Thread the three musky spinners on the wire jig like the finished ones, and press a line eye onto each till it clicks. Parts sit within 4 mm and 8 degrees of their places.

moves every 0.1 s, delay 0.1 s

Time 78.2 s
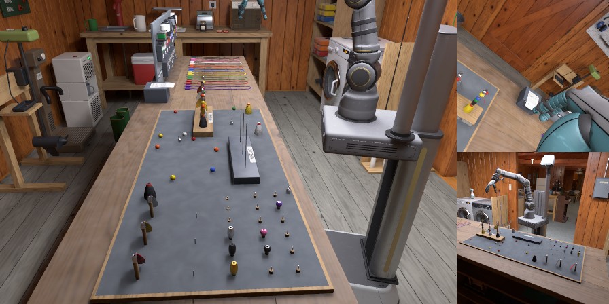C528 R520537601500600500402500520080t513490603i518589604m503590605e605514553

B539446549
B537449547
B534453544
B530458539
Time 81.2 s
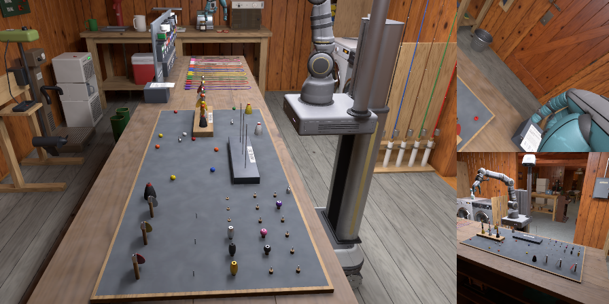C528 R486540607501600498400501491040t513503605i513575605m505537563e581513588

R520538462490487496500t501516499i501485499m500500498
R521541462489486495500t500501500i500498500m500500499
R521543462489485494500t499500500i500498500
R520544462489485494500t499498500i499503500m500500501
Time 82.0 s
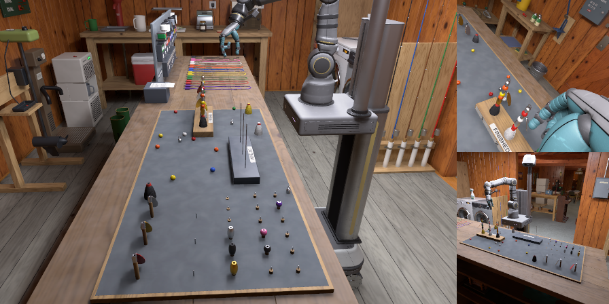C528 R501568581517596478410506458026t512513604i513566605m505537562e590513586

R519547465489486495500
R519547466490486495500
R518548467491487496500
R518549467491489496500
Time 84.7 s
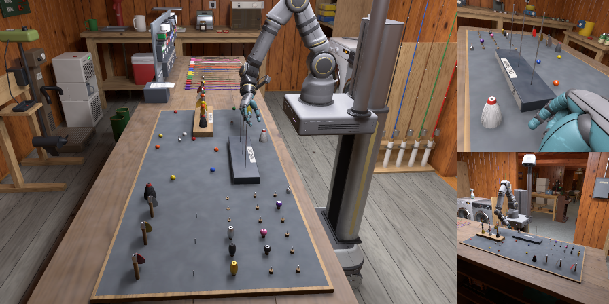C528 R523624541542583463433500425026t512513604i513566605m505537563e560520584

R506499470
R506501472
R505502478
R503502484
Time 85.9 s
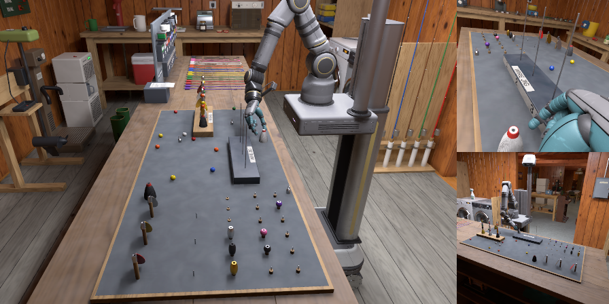C528 R527626525542583463433500425026t512513604i513566605m505537563e559521580

R505511496
R504508497
R503504498e494503509
R501502499e492504520
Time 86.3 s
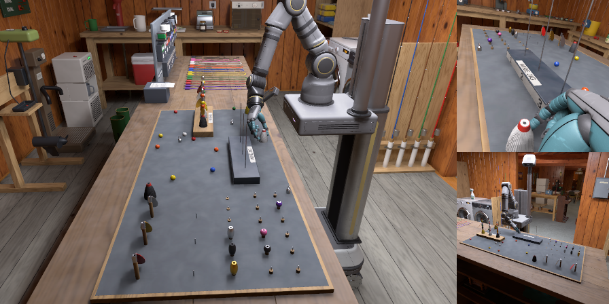C528 R529631523542583463433500425026t512513604i513566605m505537563e556523579

Re491505528
Re491507531
Re491509533
Re491512535
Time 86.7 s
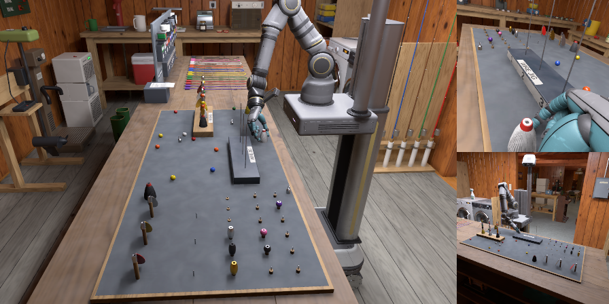C528 R530631523542583463433500425026t512513604i513566605m505537563e553525588

Re491515536
Re492517537
Re492519536
Re494520532
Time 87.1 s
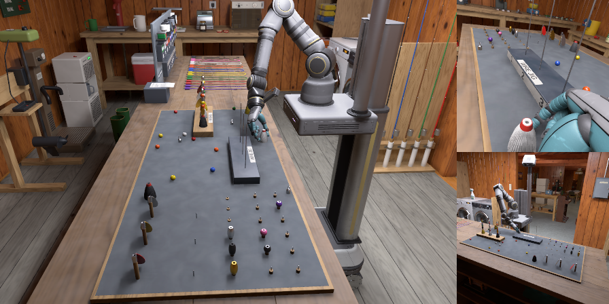C528 R530631523542583463433500425026t512513604i513566605m505537563e549530601

Re495519527
Re497516522
Re497514517
Re498511514
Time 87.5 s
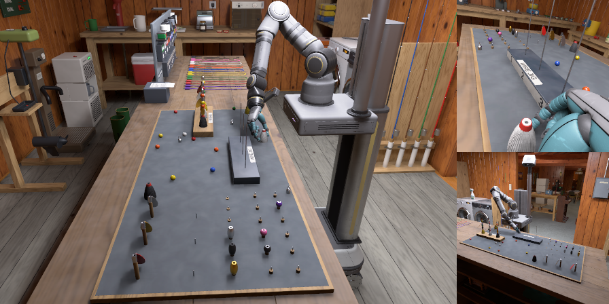C528 R530631523542583463433500425026t512513604i513566605m505537563e547537611

Rt500505500i500495500
R500501500
Rt500505500
Rt500504500i500496500
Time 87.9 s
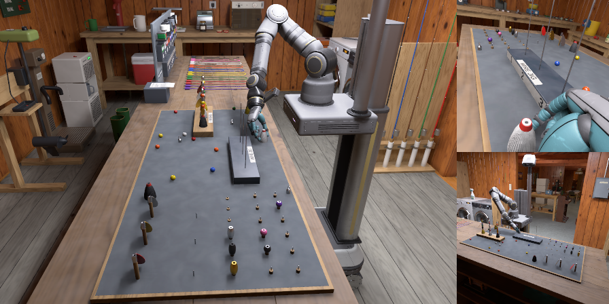C528 R530631523542583463433500426020t513517604i513562605m505537563e547540614

Rt500504500i500496500
Rt500504500i500496500
Rt500504500i500496500
Rt500504500i500496500
R500497500t500502499i500497499m500500499
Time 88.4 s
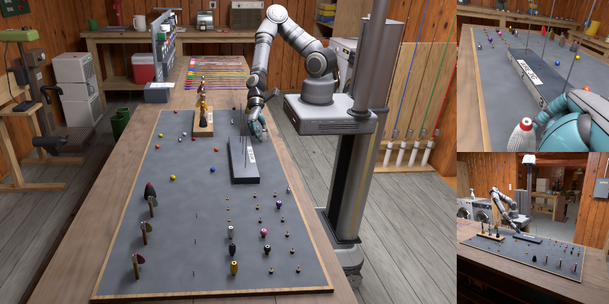C528 R530631523542583463433500425014t513521605i513558605m505537563e547540614

R500492500t500503499m500500497e505495501
R500486498t500505499i500495499e508489497
R499479493m500500497
R497474486500503500500m500500498
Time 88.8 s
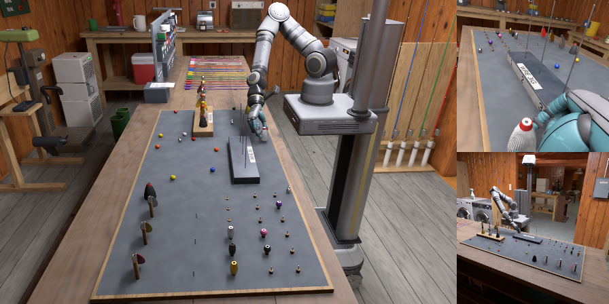C528 R530628522542583463433500425013t513521604i513558605m505537560e548539614

R495471479500508500500
R495470476500513500500
R496470475499517500500
R496471476499520500500
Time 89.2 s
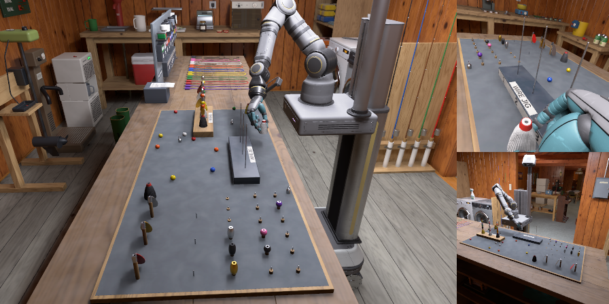C528 R528619516539583460427501431013t513521604i512557605m505537558e553531609

R495473478500521500500
R496475480500521500500
R497477482500521501500e506492491
R497479485499522500500
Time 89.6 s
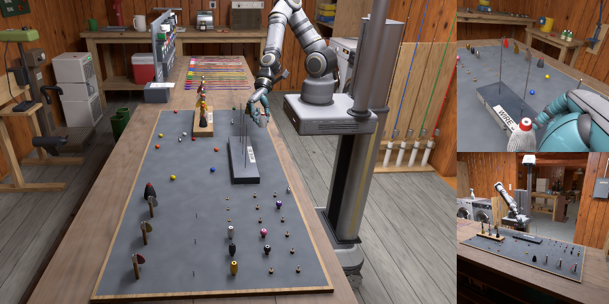C528 R526608506526583450411501455013t513521604i512557605m505537558e557526605

R497480486499521500500
R497482487499521500500
R496483488500521501500
R496484489500521500500
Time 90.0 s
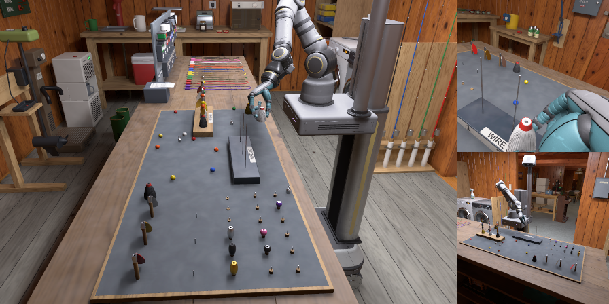C528 R525601501511583445402500480013t513521604i512557605m505537558e559523600

R495485489500521500500
R495487490500521500500
R494488491500522500500
R494488491500522500500
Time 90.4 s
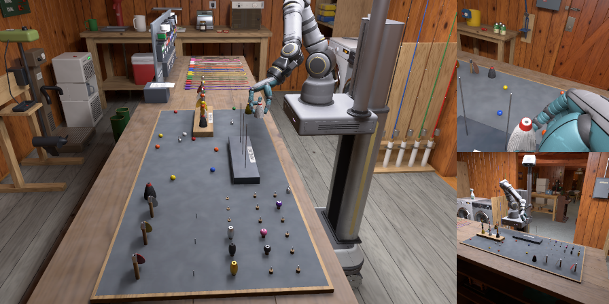C528 R522596496496583444400500507013t513521604i512557605m505537558e562520591

R494488491500521500500
R494489492500521500500
R493490492500521500500
R492490492500521500500
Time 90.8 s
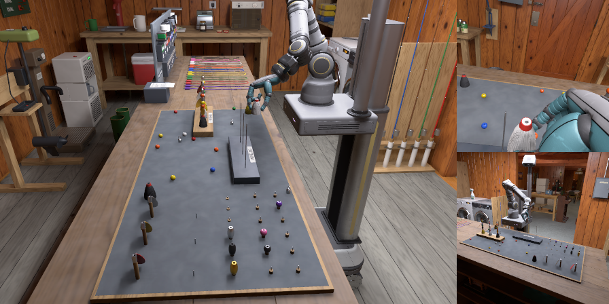C528 R520592493481583447406500534013t512521604i512557605m505537558e563519582

R491491492500521500500
R491491492500521501500
R491492492500521501500
R491493493500520500500
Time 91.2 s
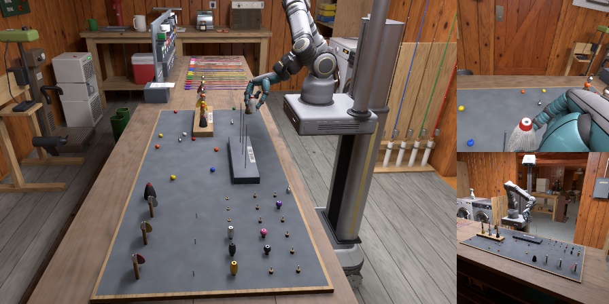C528 R516589490468583454418500558013t512521604i512557605m505537558e558523573

R491494493500519500500
R490494493500516500500
R488495493500513501500
R489499495500509500500
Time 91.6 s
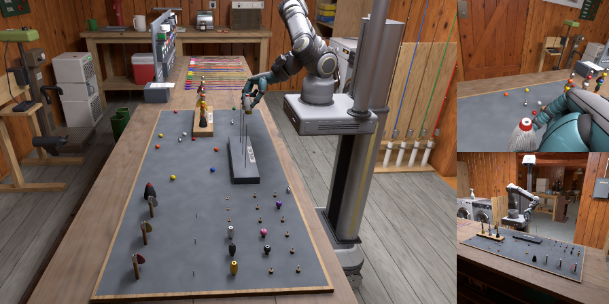C528 R513586487458583463434500575013t512521604i512557605m505537558e555528563

R492504497
R495505498
R497503500
hold
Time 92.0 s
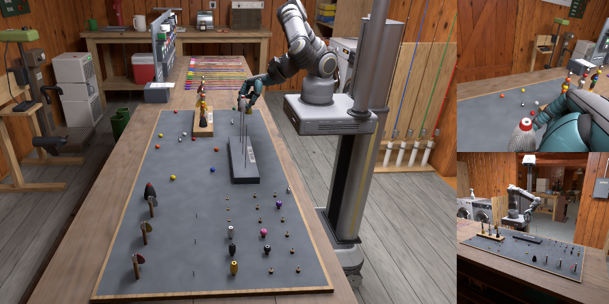C528 R510588486456583465438500579013t512521604i512557605m505537558e553531559

R500500501
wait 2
R501500502
R503501502
hold
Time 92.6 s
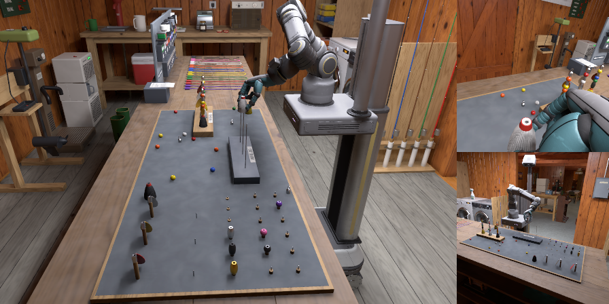C528 R510588486456583465438500578013t512521604i512557605m505537558e553532559

hold
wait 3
R499501501
R499503501
R500504501
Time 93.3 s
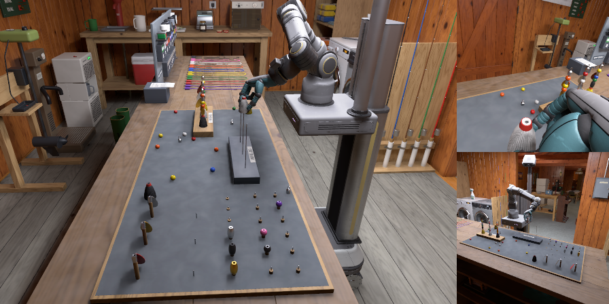C528 R511588486456583465438500578013t512521604i512557605m505537558e553532559

R500505501t499504499i501495499m500500499
R500504502
R499503502
hold
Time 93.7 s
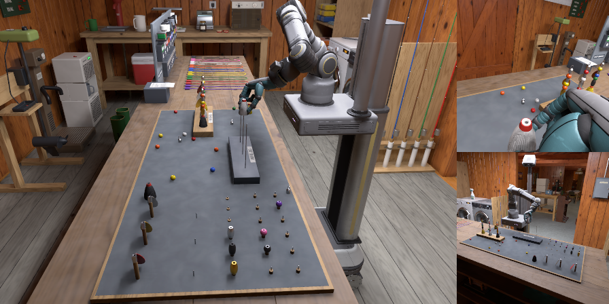C528 R511590486456583465438500578013t512521604i513557605m505537558e552532559

hold
R500499501
hold
hold
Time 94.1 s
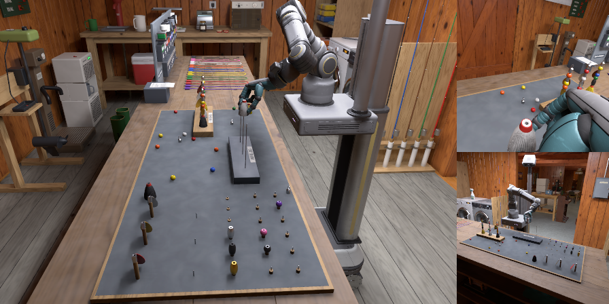C528 R511591486456583465438500578013t511521604i513557605m505537557e552532559

hold
R499505501
R500512501
R500521501
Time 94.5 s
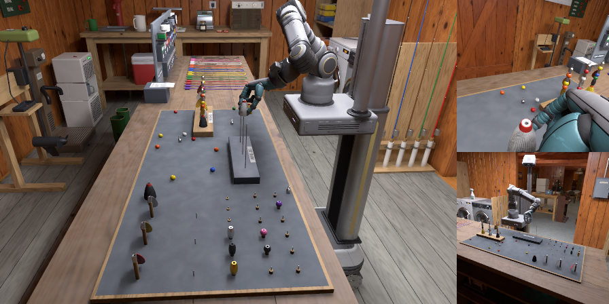C528 R511591486456583465438500578013t511521604i513557605m505537557e552532559

R500528502t501505499i500496499
R499536501
R499542501e488518490
R500545501e488521489
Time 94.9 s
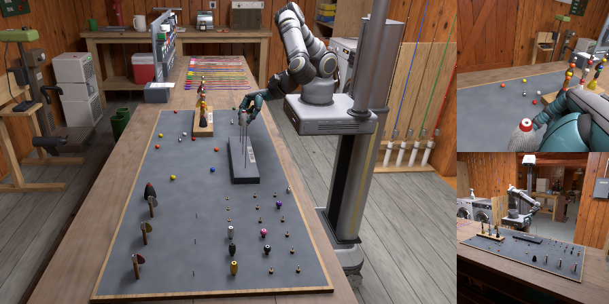C528 R511601486456583465438500578013t512521604i513557605m505537557e550535556

R500545502
R500539501
R499533501t501503500i501497500
R500524501t500501500i500499500
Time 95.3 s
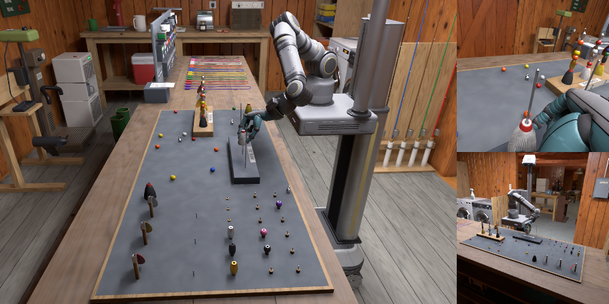C528 R511617486456583465438500578013t512521604i512557605m505537557e546543552

R499517501t500499500i500501500
R500510501t500499500i500501500
R500505501t500498500i500502500
Rt500497500i500503500
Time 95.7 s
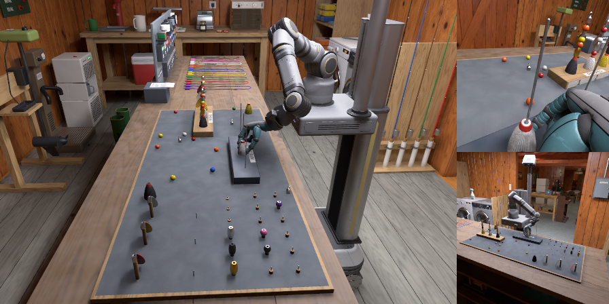C528 R511625486456583465438500578015t512520605i513559605m505537557e545547550

Rt500494500i500506500m500500501
Rt501494500m500500502
Ri500504500m500500504
hold
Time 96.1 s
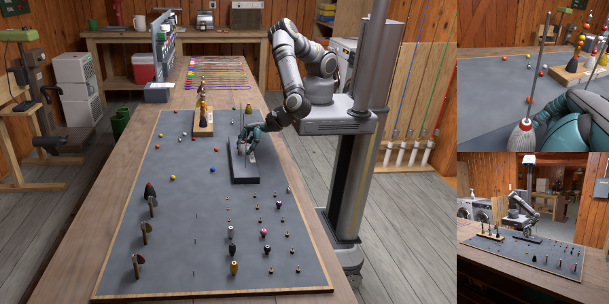C528 R511625486456583465438500578022t512515605i513564605m505537558e545547550

Rm500500503
R499500501e508493495
Re518486490
Re525482487
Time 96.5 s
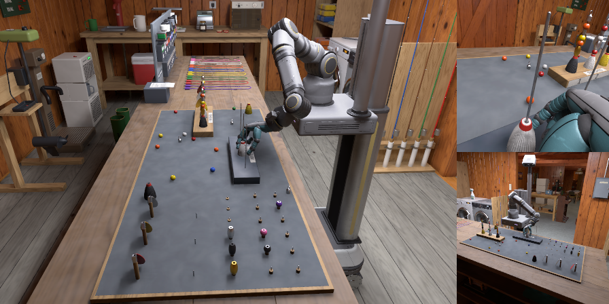C528 R511625486456583465438500578025t513513605i513565605m505537562e546546550

Re528483487
Re528486488
Re528488488
Re523491490
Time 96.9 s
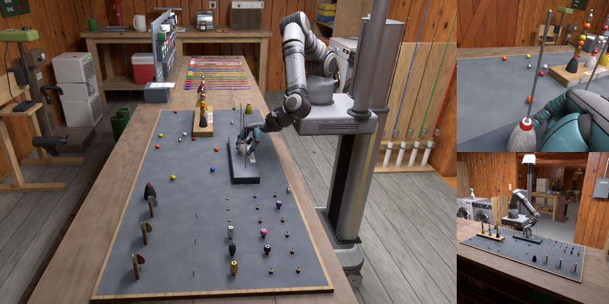C528 R511625486456583465438500578025t513513605i513565605m505537562e555540545

hold
R500499501
hold
hold
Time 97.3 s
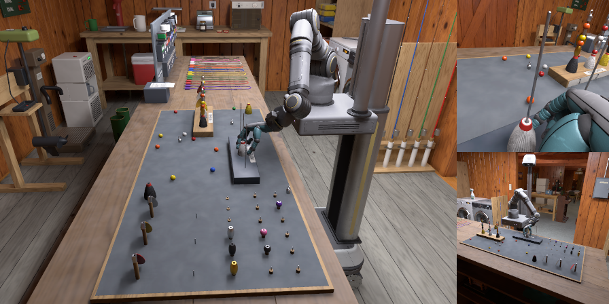C528 R511625486456583465438500578025t513513605i513565605m505537562e561538542

R500498501
R503493504
R506488507
R511484514
R514485519
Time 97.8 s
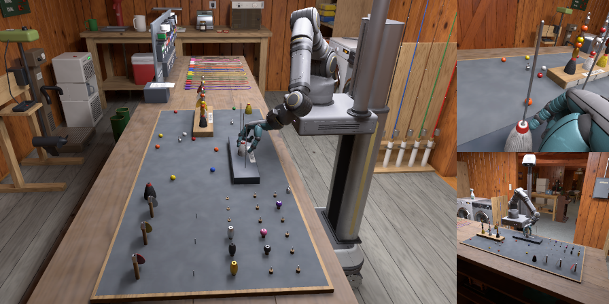C528 R512623487456583465438500578025t513513605i513565605m505537562e562536544

R511490516e519484506
Re526490496
Re530495490
Re529498489
